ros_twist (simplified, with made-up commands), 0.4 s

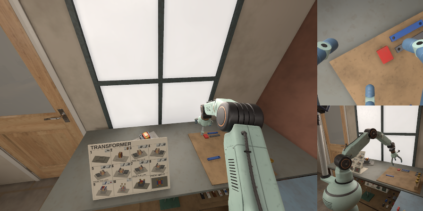R 655 -251 110, 28 -23 -93, -83 -55 -11, 108, tips 0 -62 146, 54 31 146, -54 31 146. Base. Camera 57 198 734, 84 -11 -53, -13 -99 0

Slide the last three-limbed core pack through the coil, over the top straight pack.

twist: {linear: {x: -0.004, y: -0.245, z: -0.016}, angular: {x: 0.03, y: -0.15, z: -0.11}}
gripper: {position: 0.108}
thumb: {thumb_x: 0.000, thumb_y: 0.000, thumb_z: 0.000}
index: {index_x: 0.000, index_y: 0.000, index_z: 0.000}
middle: {middle_x: 0.000, middle_y: 0.000, middle_z: 0.000}
cmd_vel: {linear: {x: 0.000, y: 0.000}, angular: {z: 0.000}}
